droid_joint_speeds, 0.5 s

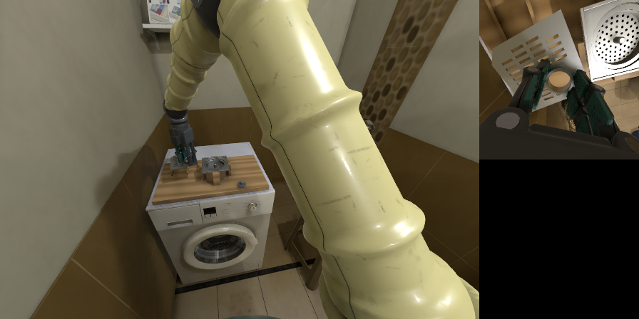R joints 144 -12 14 86 1 -56 57, 793 27 165, 0 -1 -100, -62 -78 1, 39. Torso joints 545. Camera 135 -25 563, 80 -24 -55, -29 -96 0

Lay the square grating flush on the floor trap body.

[0.06, -0.01, -0.12, 0.10, 0.12, 0.05, 0.90, 0.74, 0.000]
